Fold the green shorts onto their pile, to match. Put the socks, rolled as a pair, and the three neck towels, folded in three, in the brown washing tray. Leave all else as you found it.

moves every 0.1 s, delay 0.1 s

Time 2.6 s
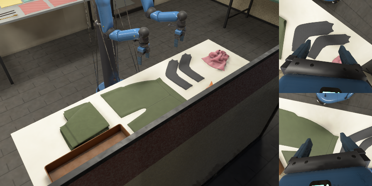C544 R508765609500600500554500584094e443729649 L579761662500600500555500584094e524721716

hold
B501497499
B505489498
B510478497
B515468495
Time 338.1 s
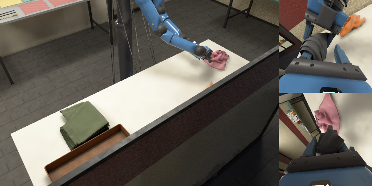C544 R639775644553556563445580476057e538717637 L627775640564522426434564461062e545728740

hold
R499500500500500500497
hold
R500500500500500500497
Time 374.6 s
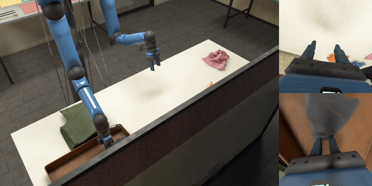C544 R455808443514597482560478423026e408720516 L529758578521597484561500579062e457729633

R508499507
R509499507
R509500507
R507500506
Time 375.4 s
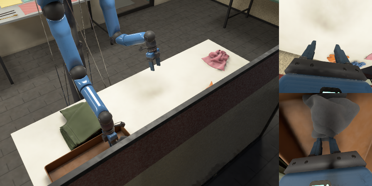C544 R461808447514597482560478423026e410720518 L529758578521597484561500579062e457729633

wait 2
R493499495500500501503
R487498490500500501508
R487495490
R491492492499500500521
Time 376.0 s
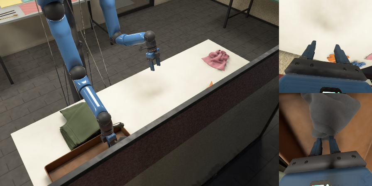C544 R458808445513598482560478423026e409720517 L529758578521597484561500579062e457729633

R496483497
R500473500500500500520
R502467502
R503466504500500500511
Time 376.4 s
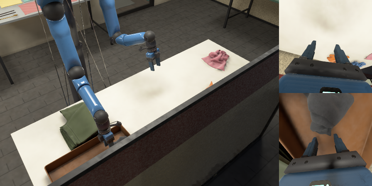C544 R456800443513597482560477423061e406721519 L528758578521597484561500579062e457729633

R507470505
R512475507500500500509
R517479510
R520481512501500500508
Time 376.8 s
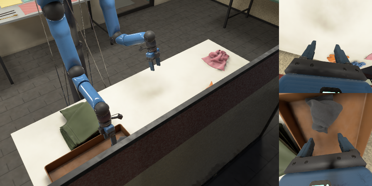C544 R459787446513597481560477423081e406723522 L528758578521597484561500579062e457729633

R523484513
R523487513500500500505
R520491511
R516493509
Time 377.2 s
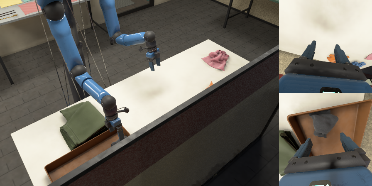C544 R468780451513597482560478423094e409722523 L529758578521597484561500579062e457729633

R509496506
hold
hold
hold
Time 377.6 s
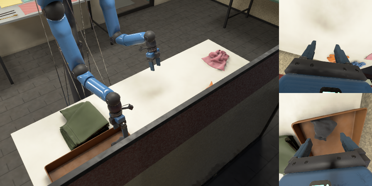C544 R473778454513597482560477423094e411722524 L529758578521597484561500579062e457729633

B501502501
B503509502
B507518504
B511527506
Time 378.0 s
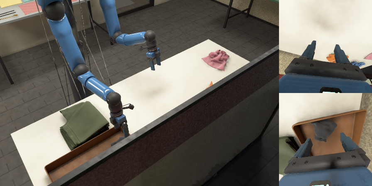C544 R475778455514597482560477423094e413722525 L530757579521597485561499579062e458729634

R504499503 B515536508
B517544509
B520550510
B522555512
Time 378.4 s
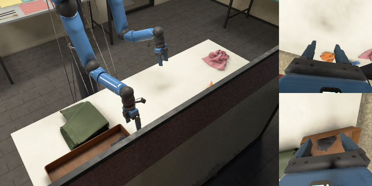C544 R494778468514597482562477425094e428722534 L546758594521597485559500581062e471729645

B523558513
B523561513
B524562514
B524562514
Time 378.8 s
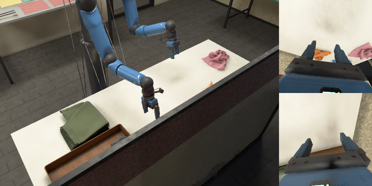C544 R522778488515597483565477427094e453722552 L569758616522597486556500583062e491729663

B524560513
B522557512
B520552512
B518546510
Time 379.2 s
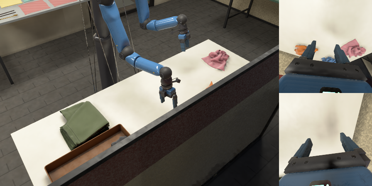C544 R550778510515597483568477430094e478722571 L592758640522597486552500585062e512729684

B516538508
B512530507
B508522505
B505513503
